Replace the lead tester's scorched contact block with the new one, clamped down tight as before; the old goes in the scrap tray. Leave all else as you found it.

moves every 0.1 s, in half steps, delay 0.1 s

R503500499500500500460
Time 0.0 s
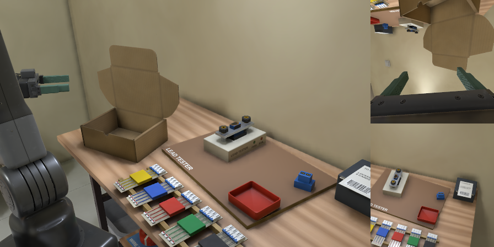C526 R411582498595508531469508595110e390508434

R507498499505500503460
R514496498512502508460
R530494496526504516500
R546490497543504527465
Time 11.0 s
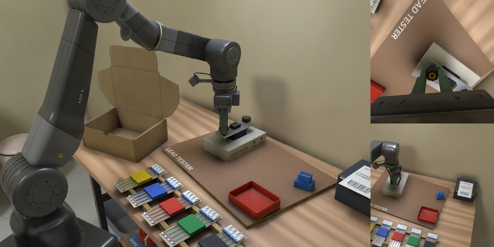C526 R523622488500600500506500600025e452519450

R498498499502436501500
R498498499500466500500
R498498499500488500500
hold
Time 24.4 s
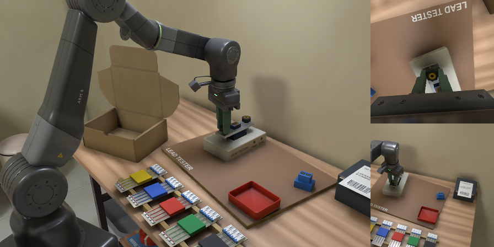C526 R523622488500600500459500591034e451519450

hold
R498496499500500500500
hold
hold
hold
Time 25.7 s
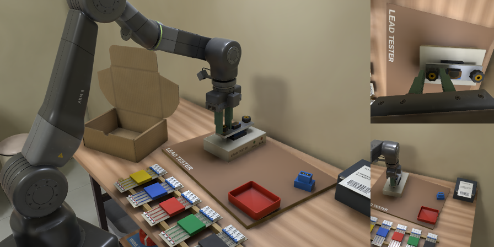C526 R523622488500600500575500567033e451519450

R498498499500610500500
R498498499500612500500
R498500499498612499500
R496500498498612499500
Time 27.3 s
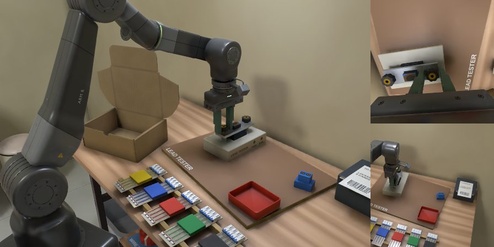C526 R523622488499600500414500450033e452519450

R496498498498612499500
R496498498500606500487
R498498499501580498500
R498498499501550498500
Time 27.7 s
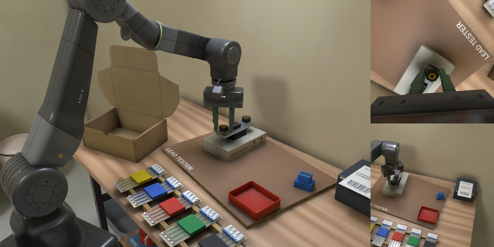C526 R523622488499600500404499526033e451519450

R498498499500524500500
R498498499500508500500
hold
R498498499500492500493
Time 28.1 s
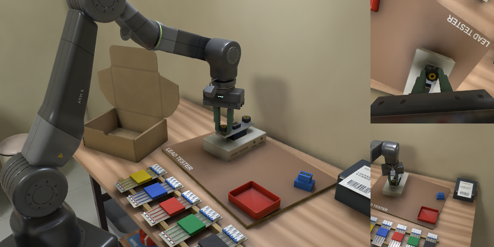C526 R523622488500600500409500542026e451519450

R498498499500454500500
R498498499500412500500
R498498499500392500500
R498498499502388501500
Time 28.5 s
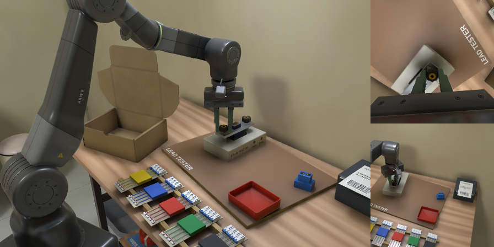C526 R523622488500600500400500499026e451519450

R498498499502388501500
R498498499500390500500
R497498501500390500500
R497498501500388500500
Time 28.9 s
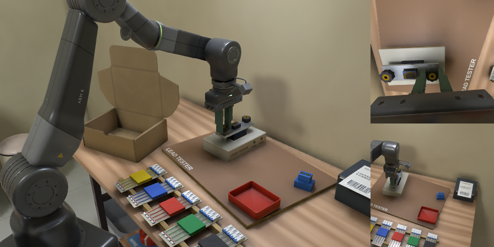C526 R523622488500600500434500425026e451519450

R496498498502388501500
R496498498502388501500
R496498498500388500500
R496498498500388500500
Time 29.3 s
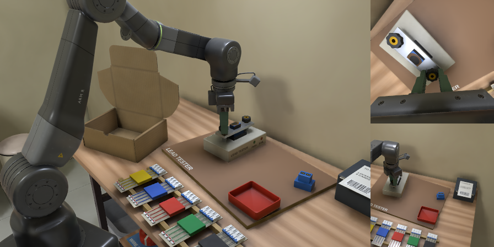C526 R523622488500600500501500400025e451519450

R496498498502388501500
R496498498502388501500
R496498498500390500500
R496498498500390500504
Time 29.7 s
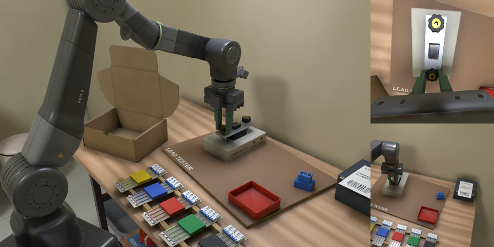C526 R523622488500600500575500434025e451519450

R496498498500388500500
R497498496500388500500
R497498496500388500500
R499498497500388500500
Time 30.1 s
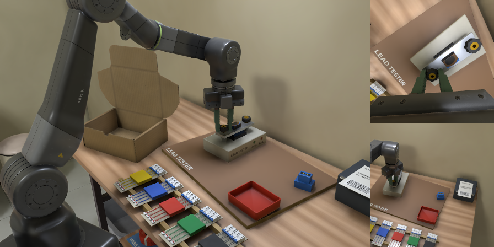C526 R523622488500600500598500521025e451519449

R499498497500390500500
R499498497500390500500
R499498497500388500500
R498498499500388500500
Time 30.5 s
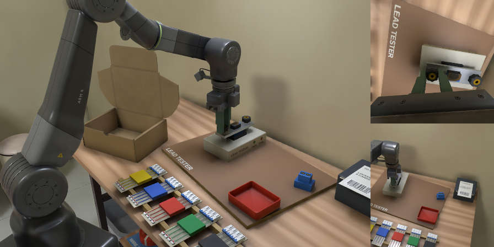C526 R523622488500600500550500587025e451519450

R498498499500388500500
R498498499500394500510
R498498499500420500508
R498498499500448500500
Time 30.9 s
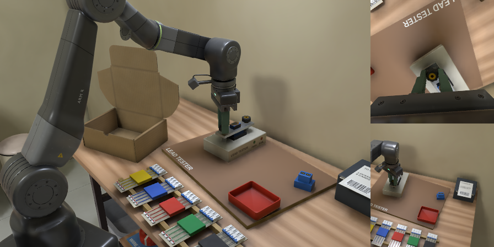C526 R523622488500600500473500596025e451519450

R498498499500474500500
hold
hold
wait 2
R498498499500546500500
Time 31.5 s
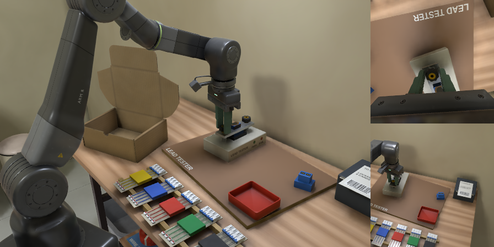C526 R523621488500600500457500591033e451519450

R498498499500590500500
R498500499500606500500
R498500499500608500500
R498498499500608500500
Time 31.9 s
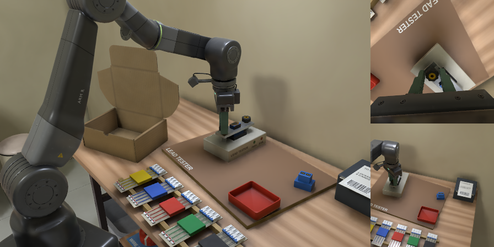C526 R523621488499600500509500600033e451519450

R498498499498608499500
R498498499498608499500
R498498499500608500500
R498498499501608498500
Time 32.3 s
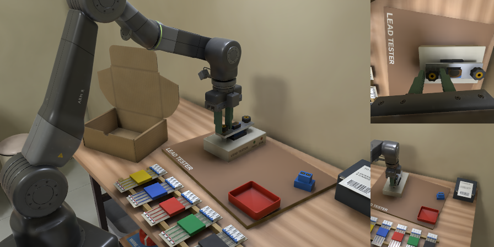C526 R523622488500600500578501562033e451519450

R498498499498608499500
R498498499500608500500
R498500499500608500500
R497498496500608500500
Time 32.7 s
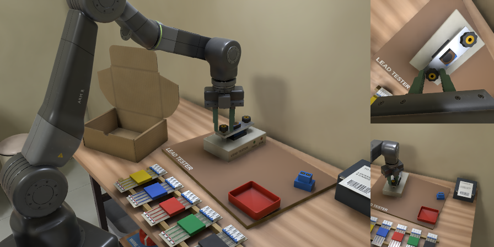C526 R523622488500600500599500486033e451519450

R498498499500608500500
R498498499500608500500
R498498499500606500500
R498498499500606500500
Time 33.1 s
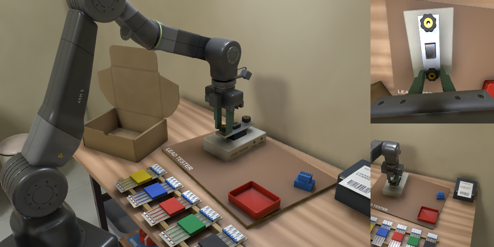C526 R523621488500600500566500425033e451519450

R498498499498608499500
R498498499498608499500
R498500499500608500500
R498498499500608500500
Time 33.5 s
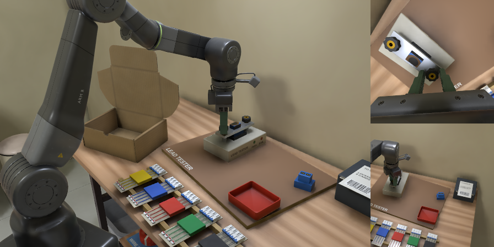C526 R523621488500600500481500402033e451519450

R498498499500608500500
R498498499500608500500
R496498498500602500486
R496498498501570498500
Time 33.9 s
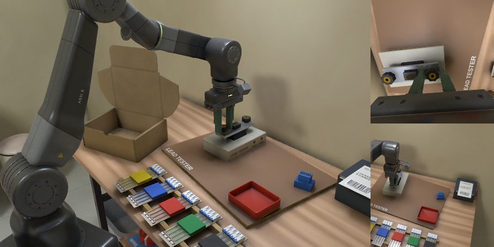C526 R523621488499600500416499446033e452519450

R498498499501534498500
R498498499500512500500
hold
R498500499
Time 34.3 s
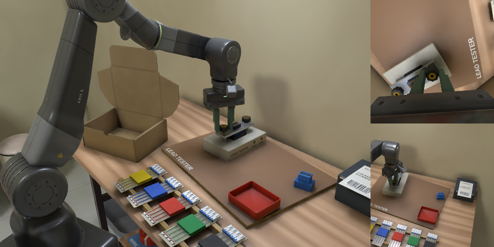C526 R523621488500600500403500477025e451519449

R498500499500492500500
R498500499500454500493
R498498499500414500504
R498498499500394500500
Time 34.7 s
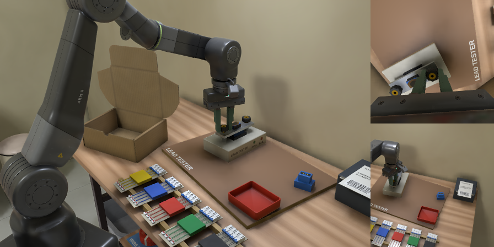C526 R523621488500600500407500464025e451519449

R498498499500390500500
R498498499500390500500
R498498499500390500500
R496498498500390500500
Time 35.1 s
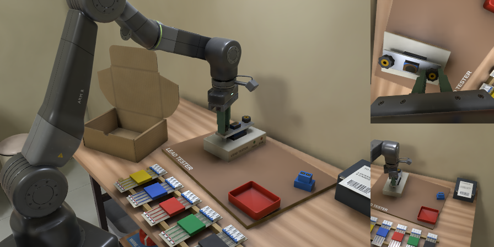C526 R523621488500600500462500408025e451519450

R496498498500392500500
R496498498502392501500
R496498498502390501500
R496498498500390500500
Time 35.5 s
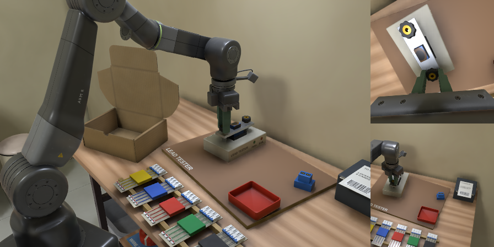C526 R523621488500600500532500405025e451519450

R496496498500390500500
R496496498502390501500
R497496496502390501500
R499496497499390502500
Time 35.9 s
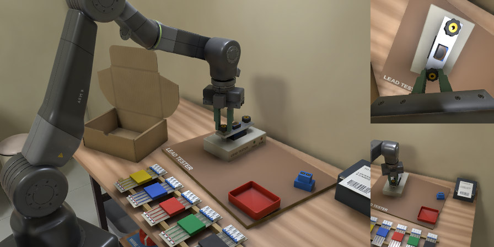C526 R523621488500600500591500459025e451519449

R499496497499392502500
R499496497502392501500
R499496497500390500500
R498496499500390500500
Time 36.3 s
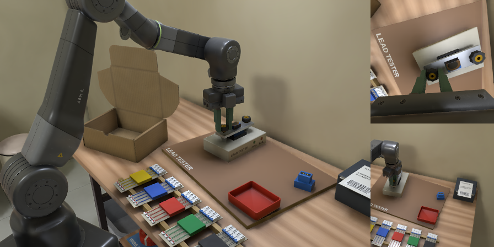C526 R523621488500600500588500548025e451519449

R498498499500396500500
R498498499500430500500
R498498499500466500500
R498498499500486500500
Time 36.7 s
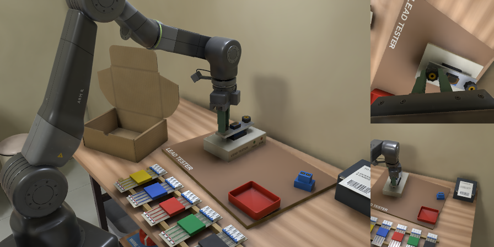C526 R523621488500600500536500593025e451519449

hold
hold
R497494496500506500500
R495488496500512500500
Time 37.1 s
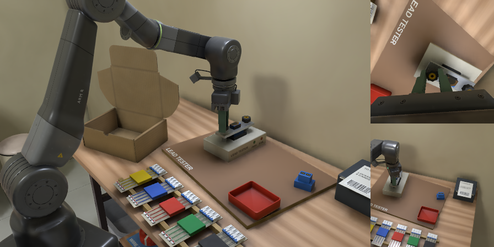C526 R523621488500600500530500595025e451519449

R493478490500526500500
R491472487500546500500
R485476480500568500500
R481486474498584499500
